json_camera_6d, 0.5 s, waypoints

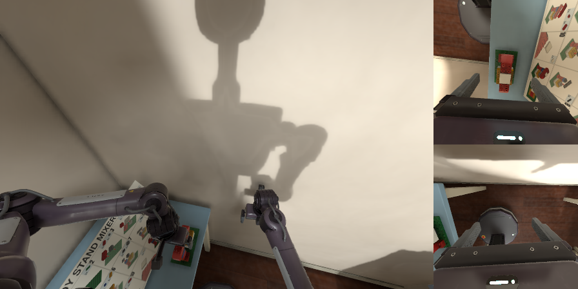R 177 351 687, 0 74 68, 99 7 -8, 110. L -158 376 579, 0 73 68, -98 -12 13, 110. Base. Camera 871, 0 -73 -68
{"right": {"position": [0.177, 0.351, 0.687], "rotation": [0.103, -0.674, 0.732, 0.995, 0.069, -0.076], "gripper": 0.110}, "left": {"position": [-0.158, 0.376, 0.579], "rotation": [-0.173, 0.673, -0.719, -0.985, -0.117, 0.128], "gripper": 0.110}, "base": [0.000, 0.000, 0.000]}

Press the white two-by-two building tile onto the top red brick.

{"right": {"position": [0.177, 0.351, 0.687], "rotation": [0.103, -0.675, 0.731, 0.995, 0.070, -0.075], "gripper": 0.110}, "left": {"position": [-0.168, 0.400, 0.529], "rotation": [-0.173, 0.670, -0.722, -0.985, -0.118, 0.126], "gripper": 0.110}, "base": [0.000, 0.000, 0.000]}
